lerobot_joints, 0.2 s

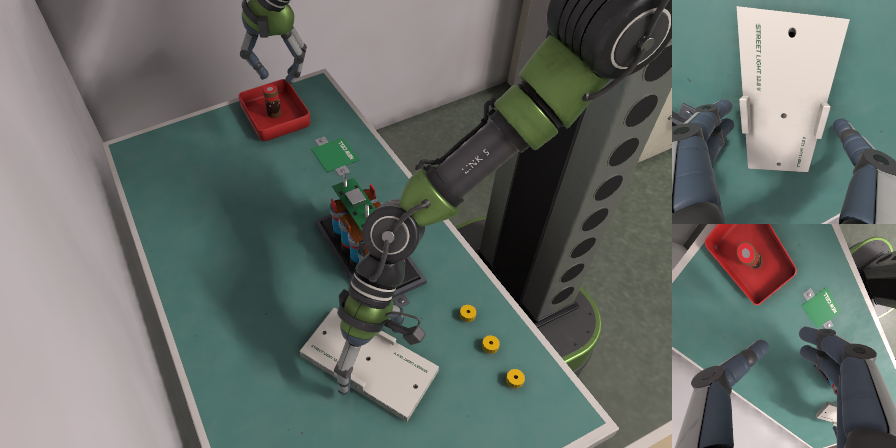R joints 7 -22 104 -22 -47 -145, 368 -287 900, 0 0 -100, -85 53 0, 34, tips 0 -26 145, 12 25 147, -12 25 147. L joints -5 3 50 -52 -27 -104, 448 230 737, 0 0 -100, 87 49 0, 112, tips 0 65 145, 12 -64 147, -12 -64 147. Torso joints 829. Base. Camera 635 618 1557, -24 -60 -76, -90 43 -6
{"right_j1.pos": 6.9, "right_j2.pos": -21.9, "right_j3.pos": 103.9, "right_j4.pos": -22.1, "right_j5.pos": -47.0, "right_j6.pos": -144.7, "right_grip.pos": 27, "right_thumb_x.pos": 0.0, "right_thumb_y.pos": -25.8, "right_thumb_z.pos": 145.5, "right_index_x.pos": 11.5, "right_index_y.pos": 24.9, "right_index_z.pos": 147.0, "right_middle_x.pos": -11.5, "right_middle_y.pos": 25.2, "right_middle_z.pos": 146.9, "left_j1.pos": -4.8, "left_j2.pos": 3.1, "left_j3.pos": 49.5, "left_j4.pos": -51.6, "left_j5.pos": -27.5, "left_j6.pos": -104.1, "left_grip.pos": 89, "left_thumb_x.pos": 0.0, "left_thumb_y.pos": 65.1, "left_thumb_z.pos": 145.4, "left_index_x.pos": 11.5, "left_index_y.pos": -63.9, "left_index_z.pos": 147.0, "left_middle_x.pos": -11.5, "left_middle_y.pos": -64.0, "left_middle_z.pos": 146.9, "t1.pos": 828.9, "forward.pos": 0.0, "left.pos": 0.0, "turn_left.pos": 0.0}

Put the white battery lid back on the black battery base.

{"right_j1.pos": 7.0, "right_j2.pos": -21.9, "right_j3.pos": 103.9, "right_j4.pos": -22.1, "right_j5.pos": -47.0, "right_j6.pos": -144.7, "right_grip.pos": 27, "right_thumb_x.pos": 0.0, "right_thumb_y.pos": -26.1, "right_thumb_z.pos": 145.5, "right_index_x.pos": 11.5, "right_index_y.pos": 24.8, "right_index_z.pos": 147.1, "right_middle_x.pos": -11.5, "right_middle_y.pos": 25.2, "right_middle_z.pos": 147.0, "left_j1.pos": -4.9, "left_j2.pos": 5.3, "left_j3.pos": 43.9, "left_j4.pos": -57.3, "left_j5.pos": -25.5, "left_j6.pos": -97.5, "left_grip.pos": 89, "left_thumb_x.pos": 0.0, "left_thumb_y.pos": 65.8, "left_thumb_z.pos": 145.2, "left_index_x.pos": 11.5, "left_index_y.pos": -64.6, "left_index_z.pos": 146.7, "left_middle_x.pos": -11.5, "left_middle_y.pos": -64.6, "left_middle_z.pos": 146.7, "t1.pos": 828.9, "forward.pos": 0.1, "left.pos": -0.1, "turn_left.pos": 0.0}
